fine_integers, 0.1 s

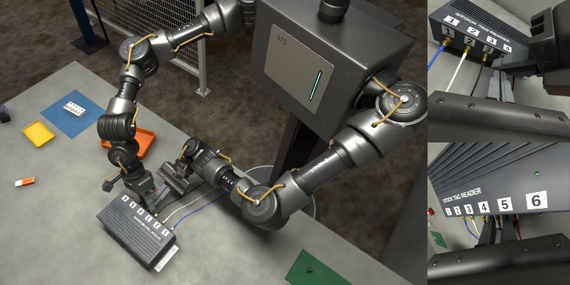R 612 -54 896, 4 50 -87, 25 -84 -47, 15. L 584 -58 898, 87 12 -48, 27 -93 26, 2. Base. Camera 668 384 1786, -34 -48 -81, -82 58 0
61218,-5413,89579,-26054,-3136,-1453,1462,58418,-5777,89796,25742,5691,15565,151,0,0,0

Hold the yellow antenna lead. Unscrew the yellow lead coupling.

61352,-5494,89611,-25287,-2962,-1328,0,58456,-5744,89779,25734,5701,15546,25,1,0,0
